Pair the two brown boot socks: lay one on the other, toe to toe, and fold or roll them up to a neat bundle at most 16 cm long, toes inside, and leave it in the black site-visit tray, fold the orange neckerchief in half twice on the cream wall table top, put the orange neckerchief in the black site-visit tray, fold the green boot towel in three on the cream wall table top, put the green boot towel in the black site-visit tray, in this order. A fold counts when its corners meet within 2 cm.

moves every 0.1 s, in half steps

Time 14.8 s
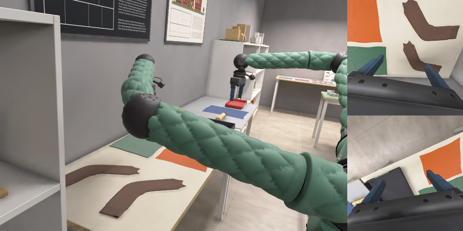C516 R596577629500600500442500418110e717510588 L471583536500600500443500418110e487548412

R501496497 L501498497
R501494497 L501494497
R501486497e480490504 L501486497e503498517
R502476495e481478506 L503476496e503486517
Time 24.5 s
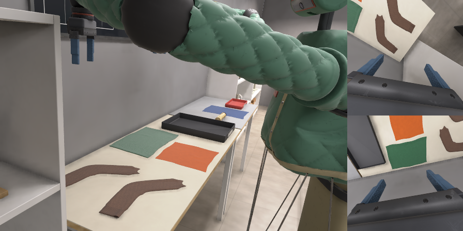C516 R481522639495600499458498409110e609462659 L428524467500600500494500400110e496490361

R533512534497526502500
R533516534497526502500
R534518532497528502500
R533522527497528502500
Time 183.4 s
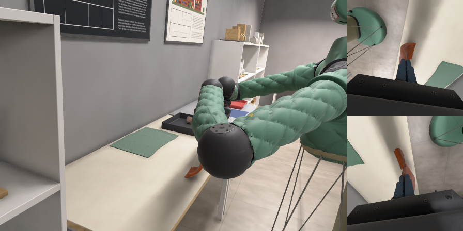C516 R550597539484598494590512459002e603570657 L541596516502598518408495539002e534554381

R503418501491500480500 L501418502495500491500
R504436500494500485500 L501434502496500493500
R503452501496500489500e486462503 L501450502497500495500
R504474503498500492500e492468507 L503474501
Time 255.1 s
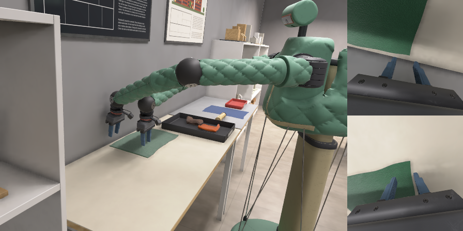C516 R473636578504600507458508410045e538556680 L425636601487598514457507410045e522529519

hold
R503498501
R504498503
R503498505 L502494503
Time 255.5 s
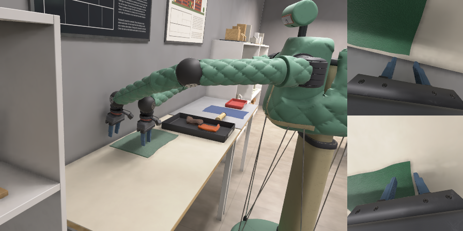C516 R474636578503600507458507410045e538556680 L425636601487598514457507410045e522529519

L503494505
hold
hold
hold
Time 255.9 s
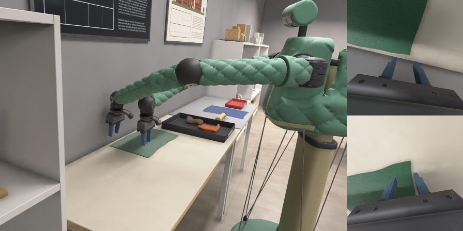C516 R474636578503600507458507410045e538556681 L425636601487598514457507410045e522529519

R505522497e502514476 L505520502
R507546496 L508546502
R507558496501500502500 L511560503
R505556497 L506554503500500500500
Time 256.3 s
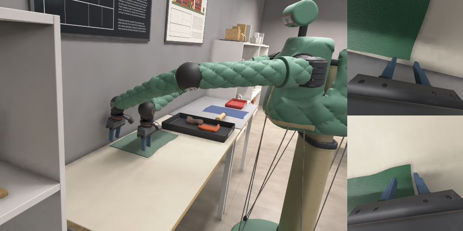C516 R474645577503600507458508410045e539560678 L426645601487598514457507410045e522534521

R505546497 L506546503
R503534501 L506532503
R502520503 L505520502
R504514503 L503512501
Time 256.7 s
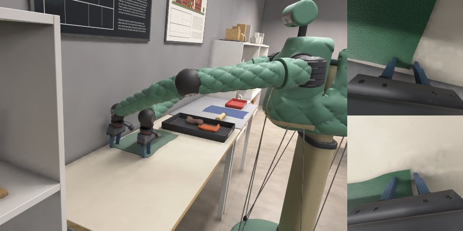C516 R474654577503600507458508410045e540565676 L426654602488598514457508410045e523540523

hold
R503504501
hold
hold
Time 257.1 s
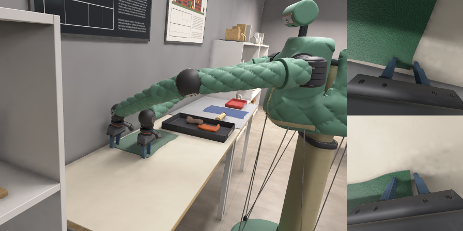C516 R474654577502600507458507410045e540565676 L426654602487598514457507410045e523540523

R505504504500500500495 L502504503500500500495
R504504507 L504504507
R506504510e500502491 L505504509
R506502510502500499495e501504490 L506502510
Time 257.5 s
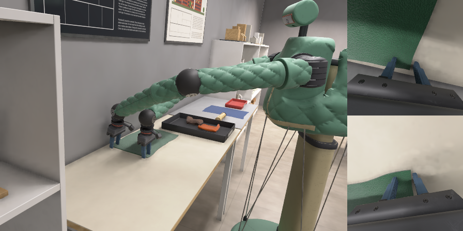C516 R475654577502600506458507410040e540565677 L426654602487598513457506410045e522540524

R507502512e502508492 L508502514
R509502511500500500495 L509502516
R507502512 L509502516502502499495
R506502510500500500495 L508502514
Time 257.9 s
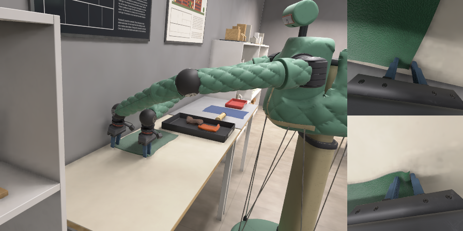C516 R475654579502600507458507410030e540564679 L427654603488598513457506410035e522540525

R506502510 L508502514503500501495
R507504508500500500495 L507502512503500501500
R507502508 L508502510502500499495
R507504508500500500495 L506502510
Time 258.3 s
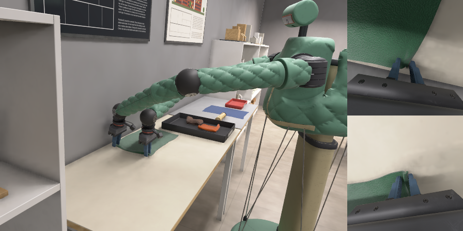C516 R476654581503600507457507410020e540564680 L428654605488598514457507410025e522540525

R505504509 L506502510500500500495
R506504506500500500496
L505502504501500502495
R504504503500500500497
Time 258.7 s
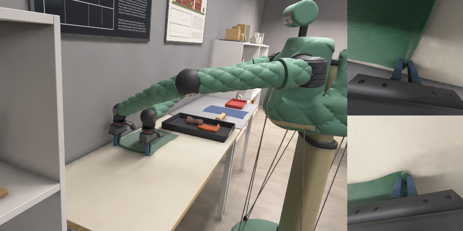C516 R476654581503600507457507410011e540564681 L428654606488598514457507410015e522540525

R504500503 L503500501500500500495e498518526
R504498503500500500497 L503498501
L503498501498502501497
hold
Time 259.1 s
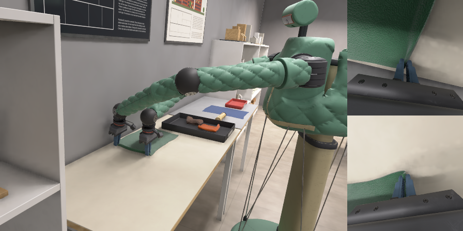C516 R476654581503600507457508410006e540564681 L428654606488598514457508410008e522539525

L503498501500500500497
R504500503500500500497
hold
R503496505 L504494503498500501500
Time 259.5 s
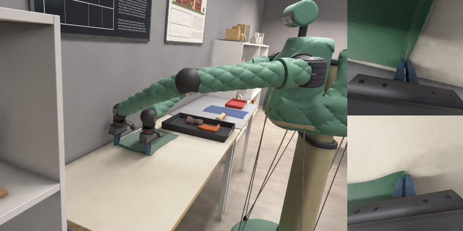C516 R477654581503600507457508410005e540564681 L428653606488598515457508410006e522539525

R507480512498500501500 L506480510497500502500
R511462519495500503500 L510460522495500503500
R515442531492500502505e501482543 L516438532493500504500
R519428538490500503500e502474556 L519426538490500506500
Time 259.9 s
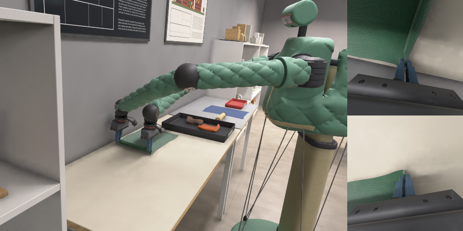C516 R478647585501600504457504410005e541561689 L430647610486598511457504410006e521532526

R520424544487500505500e507474570 L521424546485498506500
R524428551485500506500e516486583 L525428553482498505500
R526436559479500507500e529498598 L527436561477498508500
R530450566473500508500e543508614 L529448569472498511500
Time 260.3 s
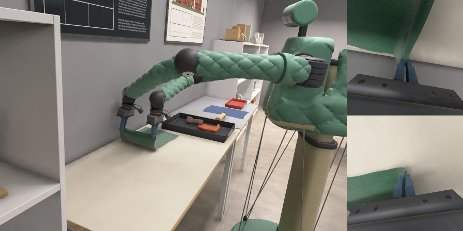C516 R483632596496600492458491410005e545555710 L435632620481598499458491410006e520518535

R531472572467500511500e556522620 L532470574468498513500
R532494574467500514500 L532492574465496515500e501526616
R530516570465500515500 L533514571465496515500e503552624
R528530562467500514500e546536554 L529532564467498514500e508570621
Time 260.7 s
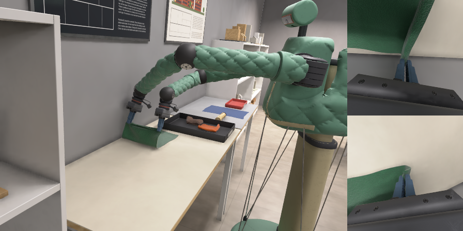C516 R489630611486594469460465415005e560561737 L441630636471592475463465414006e520516557

R526542554470500512500e577556576 L526540554471498514500e512584608
R524544546474500510500 L523546545476498511500e518586598
R522554540482500508500 L519548535482498508505e520592581
R517550530488500507500 L517546530486498508500e522592568
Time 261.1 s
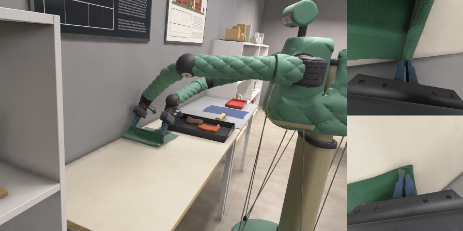C516 R494640622479585452463448423005e575570751 L446640647465584458467447422006e523530575

R512544521490500503500 L513544520490500506500
R509534516492500502500 L510534517493500504500
R506520510 L505518509
hold
